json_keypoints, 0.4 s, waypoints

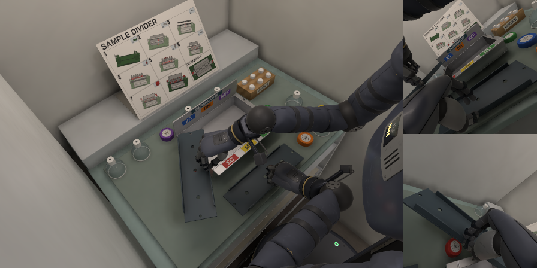R 478 -15 141, 19 9 -98, 84 50 21, 0, tips 15 41 124, 23 52 126, 7 52 126, -10 43 56, -21 38 54. L 274 -91 58, 26 -12 -96, -86 41 -29, 19, tips 15 -30 124, 23 -64 126, 6 -65 125, -10 -40 66, -22 -39 59. Base. Camera 294 348 836, 29 -53 -80, -91 -40 -6
{"right": {"points": [455.5, -26.7, 258.8, 469.5, -20.4, 139.4, 486.4, -10.4, 143.6], "thumb": [15.0, 40.8, 123.6], "index": [23.4, 52.0, 125.8], "middle": [6.5, 52.4, 125.9], "ring": [-10.0, 43.1, 56.2], "little": [-20.5, 38.2, 53.9]}, "left": {"points": [242.6, -76.7, 172.7, 257.0, -82.9, 52.1, 291.1, -99.2, 63.5], "thumb": [14.9, -29.8, 124.0], "index": [23.3, -64.1, 125.7], "middle": [6.5, -64.5, 125.4], "ring": [-9.9, -40.0, 65.9], "little": [-21.6, -39.0, 59.2]}, "base": [0.0, 0.0, 0.000]}

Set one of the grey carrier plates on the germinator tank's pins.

{"right": {"points": [417.5, -71.9, 264.9, 441.3, -72.9, 146.8, 460.4, -71.0, 152.3], "thumb": [20.7, 75.8, 104.0], "index": [18.3, 32.5, 116.8], "middle": [4.3, 34.2, 114.7], "ring": [-10.2, 43.4, 55.7], "little": [-20.2, 38.6, 54.2]}, "left": {"points": [242.3, -76.7, 172.8, 256.4, -82.6, 52.1, 291.2, -99.3, 63.7], "thumb": [14.5, -28.8, 124.5], "index": [23.4, -64.2, 125.7], "middle": [6.5, -64.7, 125.5], "ring": [-10.0, -40.1, 66.2], "little": [-21.3, -38.9, 59.7]}, "base": [-0.1, 0.0, 0.001]}
